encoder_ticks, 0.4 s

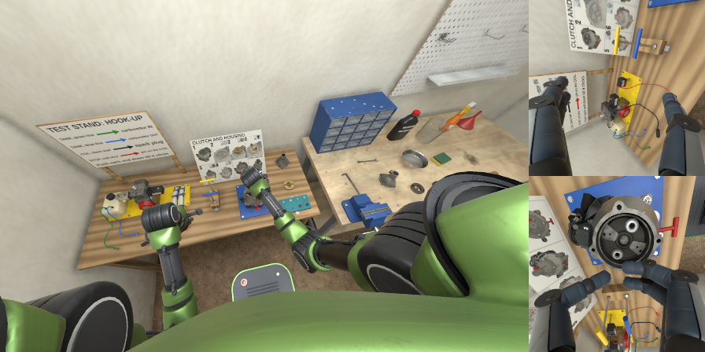R joints -24 8 88 -20 -56 -143, 562 -28 996, 8 9 -99, -99 9 -7, 14, tips 0 -16 130, 12 15 130, -12 15 131. L joints 4 -18 136 0 -108 0, 447 248 1147, 76 5 -64, -64 -5 -76, 126, tips 0 75 145, 12 -74 147, -12 -74 147. Torso joints 842. Base. Head -12 58. Camera 100 -14 1833, 52 -11 -85, -21 -98 0
1770,2136,3049,1820,1416,422,14,0,-16,130,12,15,130,-12,15,131,2097,1846,3597,2049,814,2045,126,0,75,145,12,-74,147,-12,-74,147,842,0,0,2048,1912,2709

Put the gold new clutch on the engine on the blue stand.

1772,2141,3040,1823,1418,420,14,0,-16,130,12,14,130,-12,15,131,2095,1852,3591,2048,812,2046,126,0,75,145,12,-74,147,-12,-74,147,842,9,-1,2048,1912,2709
